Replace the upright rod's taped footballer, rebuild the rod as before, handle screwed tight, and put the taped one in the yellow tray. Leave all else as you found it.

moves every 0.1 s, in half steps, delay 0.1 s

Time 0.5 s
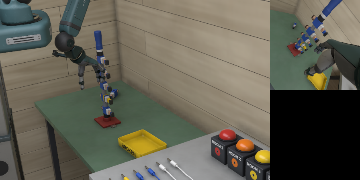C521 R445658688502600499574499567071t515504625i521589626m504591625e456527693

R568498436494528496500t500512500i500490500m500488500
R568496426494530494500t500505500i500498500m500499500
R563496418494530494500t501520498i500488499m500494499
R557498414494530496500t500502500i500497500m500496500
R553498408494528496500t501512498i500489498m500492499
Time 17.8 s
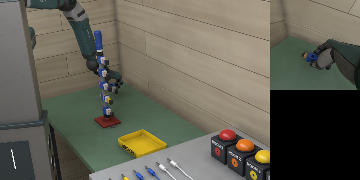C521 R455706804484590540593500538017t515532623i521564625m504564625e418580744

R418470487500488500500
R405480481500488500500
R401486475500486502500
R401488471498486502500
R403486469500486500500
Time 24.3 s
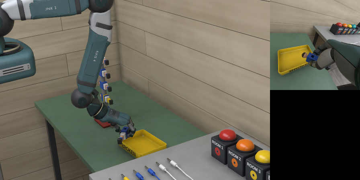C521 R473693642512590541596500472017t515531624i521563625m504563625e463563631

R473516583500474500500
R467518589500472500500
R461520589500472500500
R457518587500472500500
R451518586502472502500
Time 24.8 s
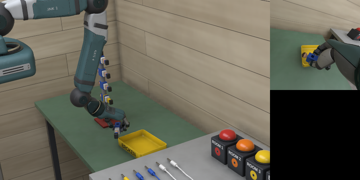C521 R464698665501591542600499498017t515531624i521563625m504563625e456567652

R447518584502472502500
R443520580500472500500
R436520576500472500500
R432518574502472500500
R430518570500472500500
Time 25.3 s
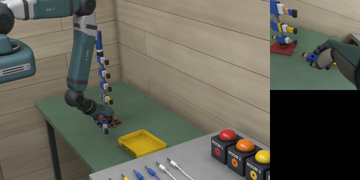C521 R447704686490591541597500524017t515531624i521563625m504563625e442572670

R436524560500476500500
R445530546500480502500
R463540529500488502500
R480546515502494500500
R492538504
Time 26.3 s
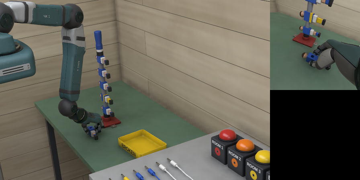C521 R435717697483590539592500540017t515531624i521563625m504563625e431585678

Rt500503499i500497499m500499499
Rt500499500i500501500m500501500
Rt500497500i500503500m500504500
Rt500495500i500505500m500506500
Rt500483500i500518500m500516500
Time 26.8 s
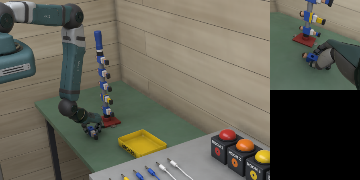C521 R435717697483590539592500539024t515527624i521566625m504567625e431585678

Rt500474500i500526500m500525500
hold
hold
hold
hold
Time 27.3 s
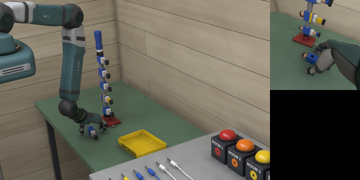C521 R435717697483590539592500539074t515502624i521592625m504591625e431585678

hold
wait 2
R502496498
R504480492500502500500
R507462484500504500500
R511436478500506500500
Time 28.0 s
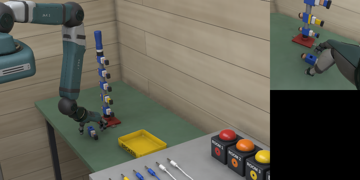C521 R436714696484590539592500538075t515501624i521592625m504592625e432583678

R513412476500508500500
R516392487
R514380504500502500500
R512372514
R513370518
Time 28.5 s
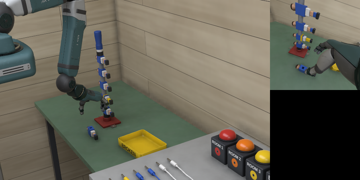C521 R440683693486591540594499534075t515501624i521592625m504592625e435551675

R513370520
R513370520
R513370522498500502500
R513372524498500506500
R515376532494504512500
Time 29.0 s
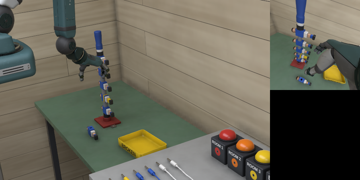C521 R443650698485591539594501534075t515501624i521592625m504592625e426519664

R517384541491508520500
R522396553485514531500
R524406563477520539500
R522420569469524545500
R520430573465528545500
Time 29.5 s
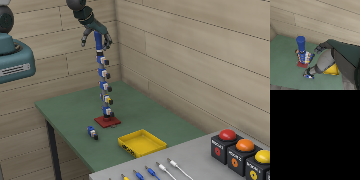C521 R449619713462588528592535516075t515501624i521592625m504592625e408496646

R518440569463530541500
R514446564463528535500
R508458548471522527500
R505472532479514517500
R502486514
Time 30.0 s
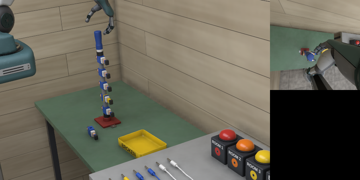C521 R451606727443581516579559483075t515501624i521592625m504592625e412503656

hold
R500500498500500500500
hold
R500502500500502500500t500506500i500494500m500495500
R500504500500510500500
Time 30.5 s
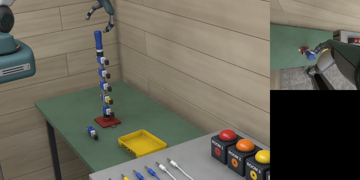C521 R451605728442580515577560480073t515502624i521591625m504591625e413505658

R500504498500522500500t500506500m500495500
R498508496500542500500t500501500i500499500m500499500
R496512494500558500500t500505500i500496500m500498500
R496516492500574500500t500503500i500497500m500497500
R494518492500584500500t500506500i500496500m500498500
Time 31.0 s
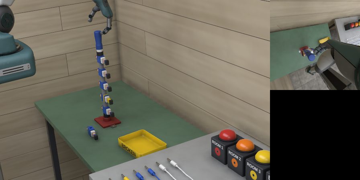C521 R451608728454580539561560448060t515510624i521584625m504585625e412504657

R492522494500588500500t500501500i500499500m500498500
R492524494500590500500
R492526496500588500500i500501500
R490528498500584500500t500499500
R492526498500576500500
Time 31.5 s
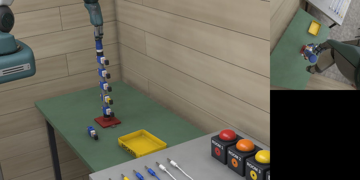C521 R450615728498580560503560420058t515511624i521583625m504584625e409504658

R494522500500564500500
R494516500500544500500
R496510500500528500500
R500504500500514500500
hold
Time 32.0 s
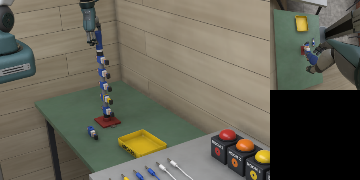C521 R450619728520580557473560425058t515511624i521583625m504584625e409505661

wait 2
Rt500512500i500488500m500488500
hold
Rt500511500i500488500m500488500
Rt500506500i500491500m500488500
Rt500497500i500501500m500488500
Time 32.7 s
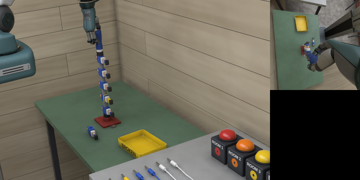C521 R450619728520580557473560425037t515520625i521573626m504571625e409505661

Rt500506499i500494499m500498499
Rt502526493i499484495m501495496
Rt504541486i499474491m501489494
Rt503534488i499476492
Rt502529491i499479494m501488496
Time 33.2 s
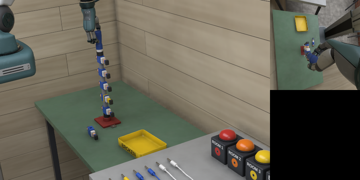C521 R450619728520580556473560424033t516522624i522571625m504570625e409505661

R502500498502492500500t503533489i498476492m501487495
R504500498502478498500t503537487i498473491m501486495
R506500498504462498500t504540483i499471489m501485494
R508500498504448498500
R508500498504440498500t500540484
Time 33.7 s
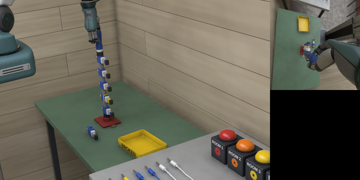C521 R450619728510581558485559420032t519522624i521571625m503568625e410506661

R512500498506438498500m501488495
R512500500506444498500i496470489m501491497
R510500500506454498500
R510500500506468498500
R506500500506484496500
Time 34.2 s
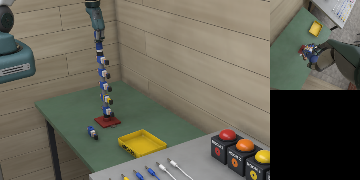C521 R450619728477581554527559424031t517522624i522571625m503565624e412506660

hold
hold
R506500502506472498500t500537485i498472490m502492497
R510500504506438498500t498530490i499477493m502494499
R512500506506414498500t497525492i499480494m502496499
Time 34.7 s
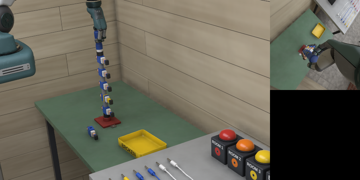C521 R450619728467581549541559431031t517523624i521572625m502566624e413507660

R512500508506398498500t496522494i499482495m502497499
R510502512506390498500t496519495i498484496m502498500
R506500514504388498500t497518496i498485497m502499501
R502500514504390498500t497517496i498486497
R501500516502390500500t497516496i499487497m502499501
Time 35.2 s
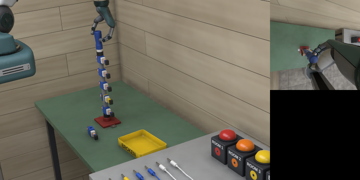C521 R451619728439580502579561496033t515521624i522572625m503567624e417512664

R496500514502388500500m502499501
R494500514502388500500t498515497
R490500512500388500500m502499500
R488500510498390500500t499514497i498488497
R488500506498390500500t500514497
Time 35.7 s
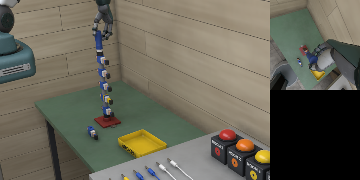C521 R452619729468580450543559568034t513521624i523571625m503568625e417517669

R486500504498388500500m502497500
R486500502498388500500t501514497
R486500498496390500500
R486500494496390502500
R488500492496390500500t501514497m501499500
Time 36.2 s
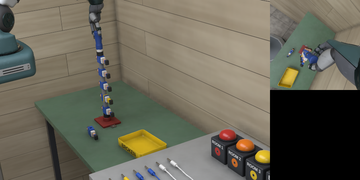C521 R451619729529580448463559571034t514521624i522571625m504568625e412515670

R490500490496390500500
R492500488496390500500
R494500488496390500500
R498500486496390500500
R502500486498390500500
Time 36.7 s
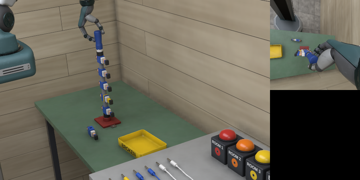C521 R450619729560580499420560503035t514520624i522571625m504569625e408509666

R504498488498394500500
R506500490500406500500
R506500492500426500500
R504500494500458500500t502514497m501497500
R502500498502486500500
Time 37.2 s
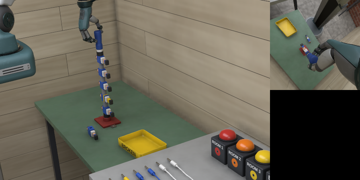C521 R450619728541580543445559441034t514520624i522571625m504569625e408506663

hold
hold
R504496498502496500500t501508499i499494499m501499500
R504492496t500501500i500499500m500500499
R502492498502526498500t500498500i500502500m500502500
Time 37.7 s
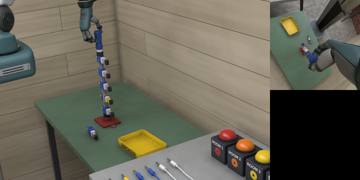C521 R450618728539581545448559438035t515520624i522571625m503569626e408506662

R498494502504562498500t500496500i500504500m500504500
R494496508502592498500t501493500i500507500m500510500
R494498512500610500500
R498500512500616500500t501498500m501506500
R500500512502616500500i499501500m501501500
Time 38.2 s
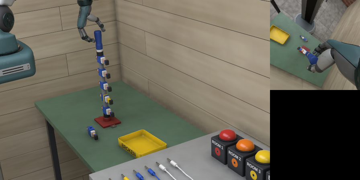C521 R450617728560580507421560491051t515513624i522578625m503579625e408509666

R502500510500616500500
R504500510500616500500
R508500510500616500500
R510500508500616500500
R510500504500616500500
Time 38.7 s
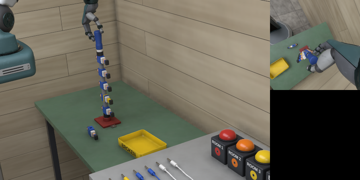C521 R450617729533580449456560566050t515514624i521579625m504580625e413516670

R512500502502616500500
R512500500502616500500
R512500498500618500500
R510500496500616500500
R510500494500616500500
